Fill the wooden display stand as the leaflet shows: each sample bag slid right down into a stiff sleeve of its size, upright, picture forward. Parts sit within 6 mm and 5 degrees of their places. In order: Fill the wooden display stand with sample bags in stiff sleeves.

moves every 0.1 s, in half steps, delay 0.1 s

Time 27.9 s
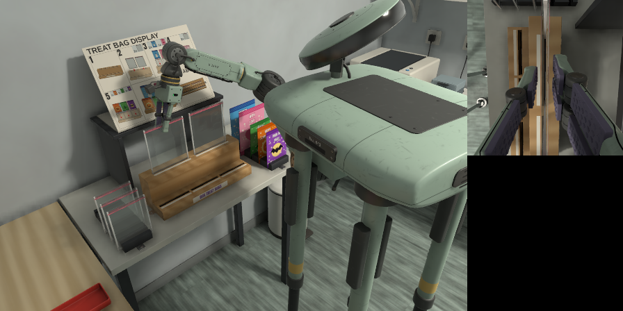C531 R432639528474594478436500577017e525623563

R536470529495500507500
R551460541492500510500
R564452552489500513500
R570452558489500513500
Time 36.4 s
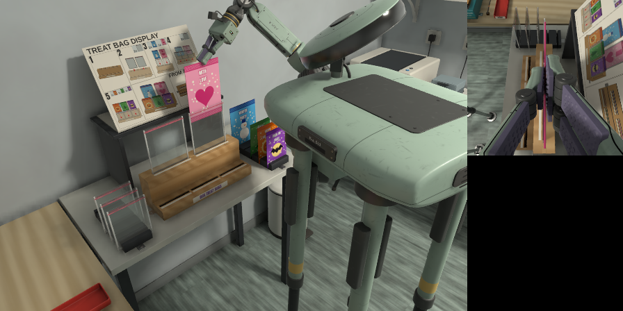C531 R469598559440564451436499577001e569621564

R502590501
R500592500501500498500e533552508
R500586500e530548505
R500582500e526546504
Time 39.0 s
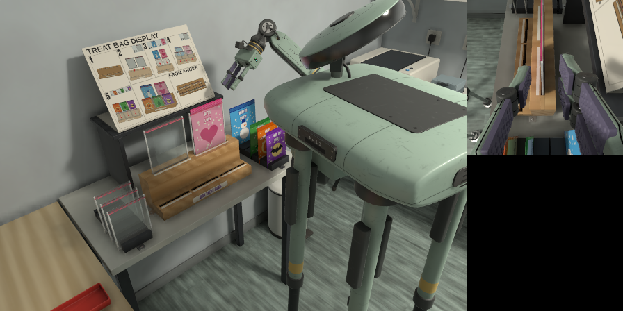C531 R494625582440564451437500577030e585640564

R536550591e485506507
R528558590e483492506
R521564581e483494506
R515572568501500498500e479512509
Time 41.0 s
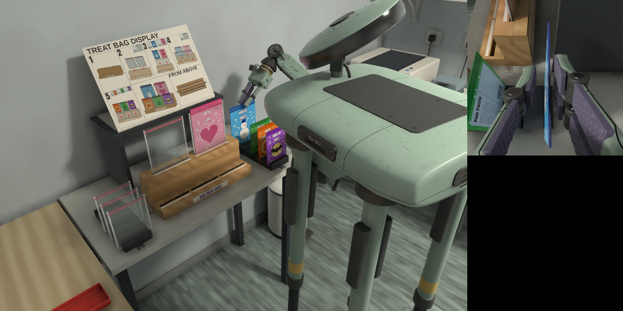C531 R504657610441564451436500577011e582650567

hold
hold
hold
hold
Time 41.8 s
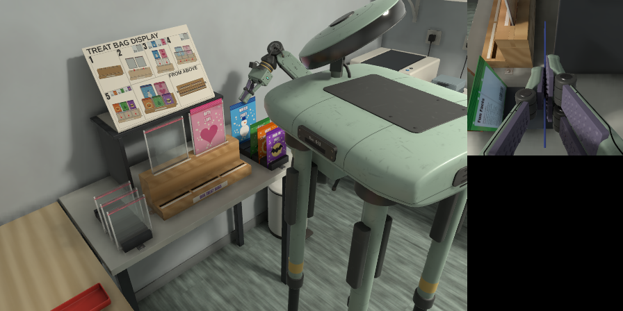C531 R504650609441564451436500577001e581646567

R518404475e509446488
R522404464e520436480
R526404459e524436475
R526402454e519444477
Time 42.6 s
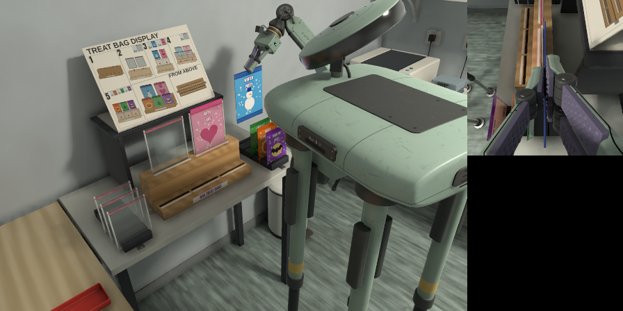C531 R509610590441565452436499577001e587623559

R451440426e495472490
R440448426e485480499
R431456429
R427462434
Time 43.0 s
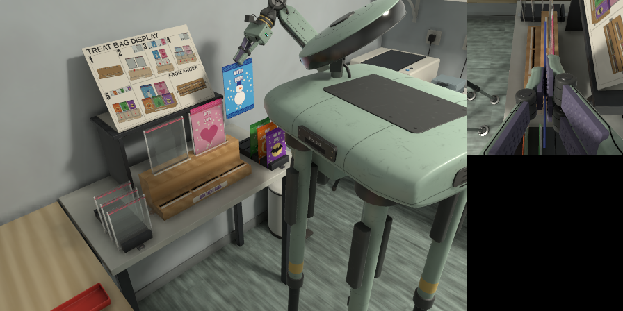C531 R497599574441565452436499577001e584618558

R420464434
R421466436
R420466435e454478504
R420464435e440488512
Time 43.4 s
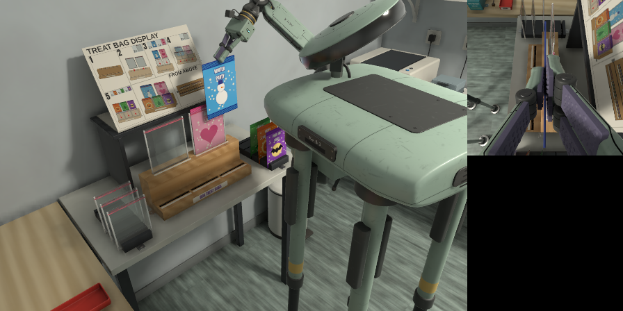C531 R480591560441565452436500577001e575612558

R420464435e430496516
R418464433e425496512
R418464433e418492508
R421466436e413492504
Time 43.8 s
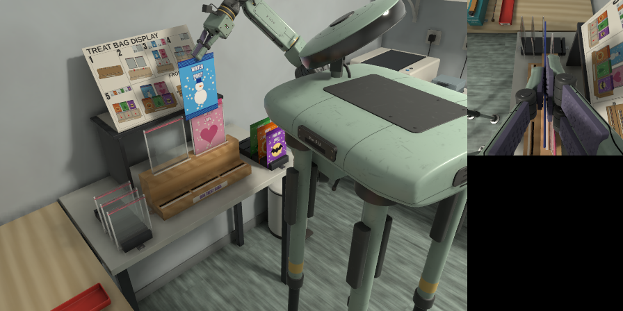C531 R462584545441565451436500577001e558610560

R416470439e411494498
R413476446499500504500e408498495
R413488459496500505500e417504494
R419500472495502507500e424516497
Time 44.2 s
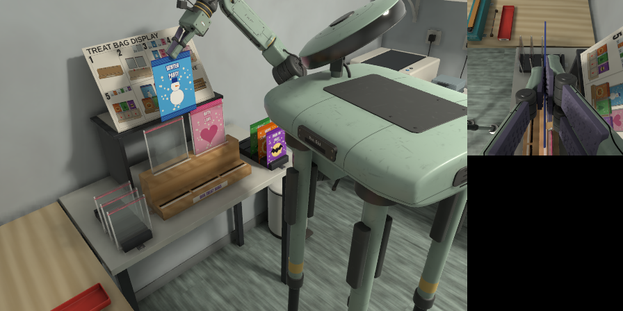C531 R444579533441563451436500577001e539609559

R444512483e452524503
R474518495
R492514499499500502500
hold
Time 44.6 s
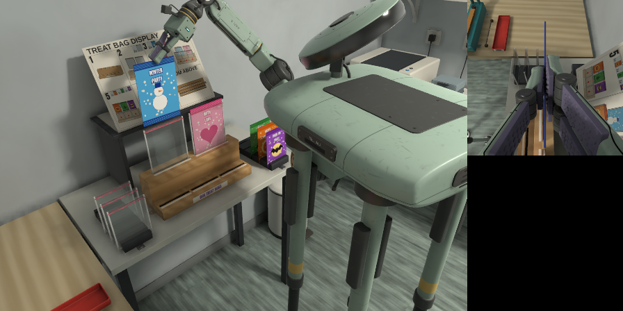C531 R436581531439561450437499577001e532613560

hold
hold
R502500501
R502504501
R502506501
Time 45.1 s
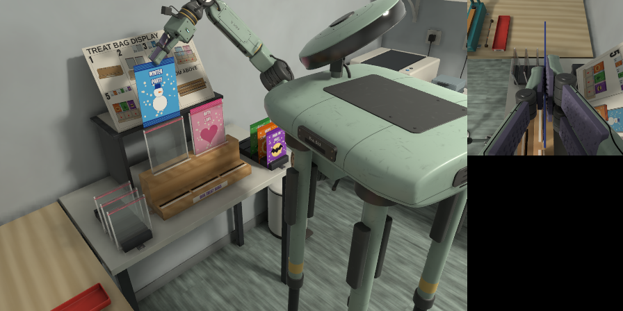C531 R436582531439561450436499577001e532613560

R502506501
R503506503
R503506503
R498508499501500498500
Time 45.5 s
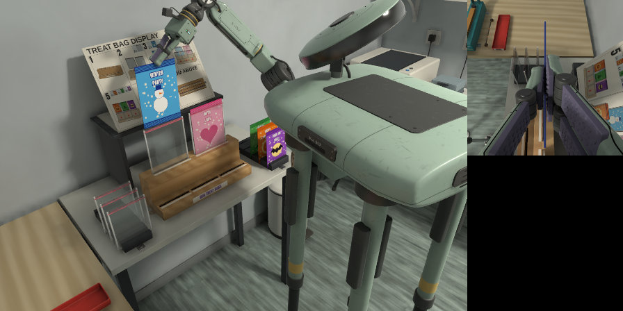C531 R437583531439561450436499577001e533614561

R494512493504500495500
R494508493
hold
hold
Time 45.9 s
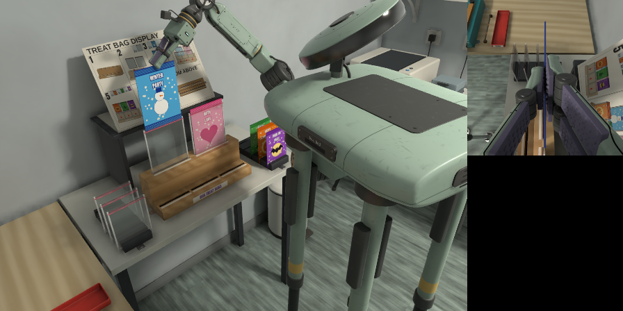C531 R436585530440564451436499577001e532614560

R498514499
R497528497
R496550499501500498500
R498572499
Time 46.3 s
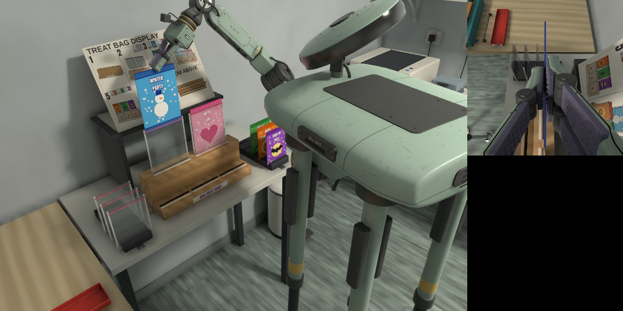C531 R435589530440564451436499577001e534617562

R498586499
R500590500
R502592501
R502592501
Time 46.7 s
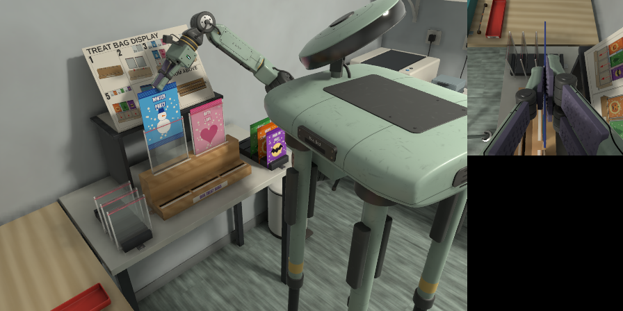C531 R435608530440564452436499577001e539630568

R500588500
R500580500
R500558500
R502536501
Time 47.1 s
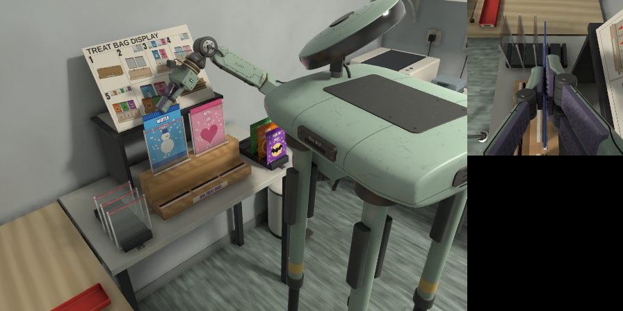C531 R435626530441564451436499577001e543641571

R500516500
R500504500
hold
hold
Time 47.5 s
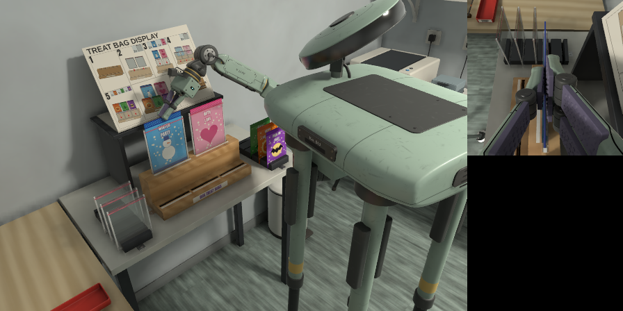C531 R435629530441564451436499577001e544642571

R500500500500500500510
hold
hold
hold
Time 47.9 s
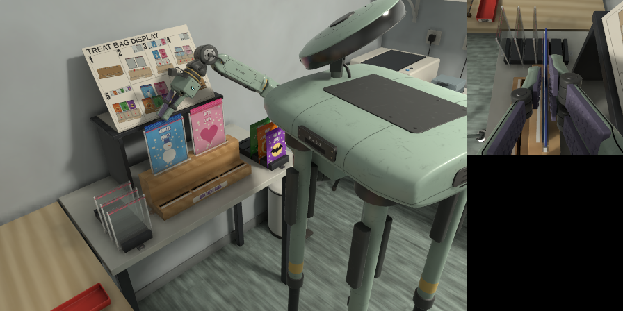C531 R435629530441564451436499577016e544642571

hold
hold
R498494499501500498514
R493482495
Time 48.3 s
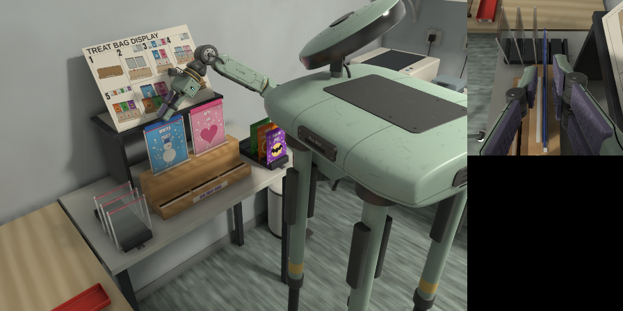C531 R435629530441565452436500577018e544642571

R487470482504500495500
R482462463507500492500
R481470437509500488500
R483488410509500486500
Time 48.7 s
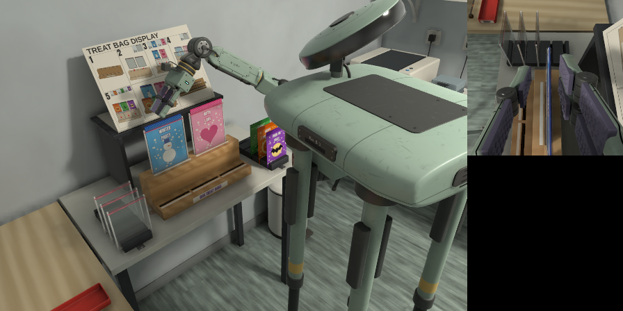C531 R432622522445570454436500577030e537631568

R483504393511500487500
R481514392511500487500
R472530404512500485500
R456552417512500485500e421482466
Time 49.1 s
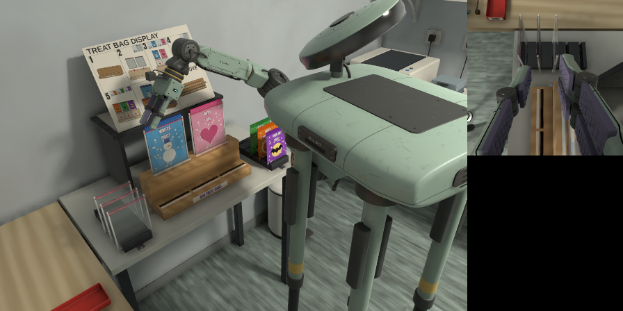C531 R427625500453579461436500577030e526619561

R444568432512500485500e409512470
R439578445511500487500
R439582451511500487500
R441582452511500489500
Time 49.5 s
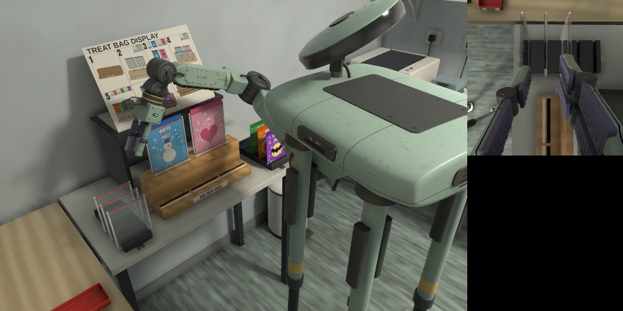C531 R415641487462587468436500577030e508620553

R440578454508500490500
R443576457507500494500
R457564467503500497500
R473548481
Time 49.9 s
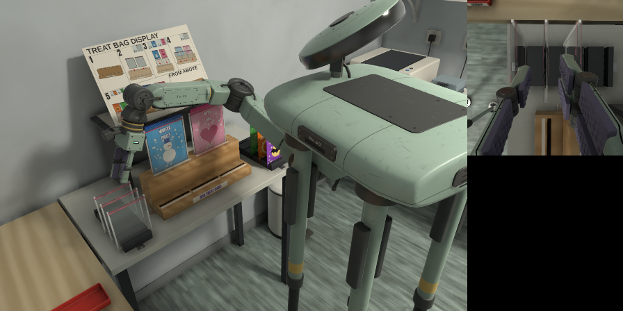C531 R403657477468591473436500577030e494623545

R488526493
R496512499
R500502500
hold
